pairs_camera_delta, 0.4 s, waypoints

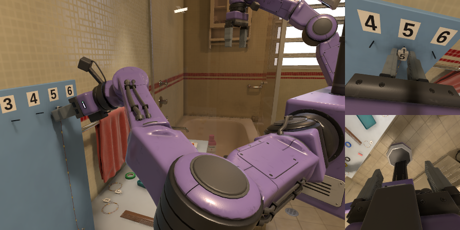R 267 -298 891, 1 97 26, 76 -18 63, 94. L -284 -4 546, -91 29 30, 23 -25 94, 25. Base. Camera 601, -1 -97 -26

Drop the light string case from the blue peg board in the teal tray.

R: position x=+0 y=+0 z=+0 | L: position x=-1 y=+0 z=+0 grip=-6 | base forward=+0 left=+0 turn_left=+0.0
